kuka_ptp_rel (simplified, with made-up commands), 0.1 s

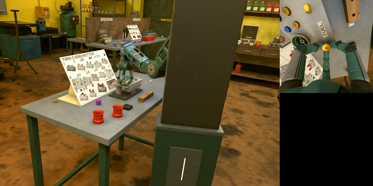R joints -46 27 84 -20 -76 -150, 459 335 110, 0 0 -100, -97 -26 0, 21, tips 0 -20 153, 17 10 152, -14 8 152. Torso joints 816. Base. Camera -865 132 545, 94 7 -35, 10 -99 7

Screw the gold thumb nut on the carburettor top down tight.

PTP_REL {A1 -0.95, A2 2.19, A3 -3.83, A4 -5.05, A5 -5.15, A6 11.35}
GRIP(5.6)
SET_thumb({thumb_x 0.0, thumb_y 1.8, thumb_z 0.0})
SET_index({index_x -1.5, index_y -0.3, index_z -0.1})
SET_middle({middle_x 1.2, middle_y -1.1, middle_z -0.1})
